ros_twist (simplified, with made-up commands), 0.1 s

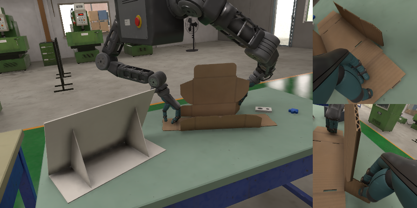R 453 -112 59, -26 -9 -96, -47 88 5, 0, tips 16 39 124, 22 51 126, 4 51 125, -13 49 122. L 79 13 21, -20 14 -97, -69 68 24, 20, tips 15 -29 125, 21 -65 125, 4 -64 125, -12 -65 122. Base. Camera -525 -903 521, 47 81 -35, 85 -52 -7

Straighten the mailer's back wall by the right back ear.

right_twist: {linear: {x: -0.049, y: 0.053, z: -0.003}, angular: {x: 0.05, y: -0.19, z: 0.86}}
right_gripper: {position: 0.000}
right_thumb: {thumb_x: 0.000, thumb_y: 0.000, thumb_z: 0.000}
right_index: {index_x: 0.000, index_y: 0.000, index_z: 0.000}
right_middle: {middle_x: 0.000, middle_y: 0.000, middle_z: 0.000}
right_ring: {ring_x: 0.000, ring_y: 0.000, ring_z: 0.000}
left_twist: {linear: {x: 0.000, y: 0.000, z: 0.000}, angular: {x: 0.00, y: 0.00, z: 0.00}}
left_gripper: {position: 0.031}
left_thumb: {thumb_x: 0.000, thumb_y: 0.000, thumb_z: 0.000}
left_index: {index_x: 0.000, index_y: 0.000, index_z: 0.000}
left_middle: {middle_x: 0.000, middle_y: 0.000, middle_z: 0.000}
left_ring: {ring_x: 0.000, ring_y: 0.000, ring_z: 0.000}
cmd_vel: {linear: {x: 0.000, y: 0.000}, angular: {z: 0.00}}
